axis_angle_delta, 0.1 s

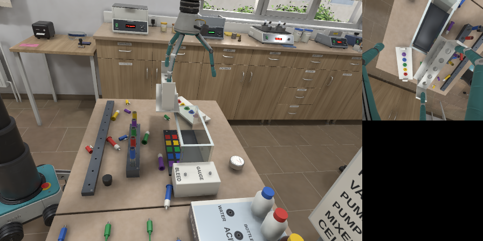R 602 -407 243, 0 0 -100, -85 52 0, 175, tips 0 -114 188, 87 51 193, -87 51 193. Base. Camera 151 -961 526, 54 63 -55, 80 -59 10

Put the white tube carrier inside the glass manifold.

position: 0.3 -6.7 0.0; rotation: -0.18 -0.17 0.97 0.9; thumb: 0.0 0.0 0.0; index: 5.3 0.9 -3.3; middle: -5.3 1.0 -3.3
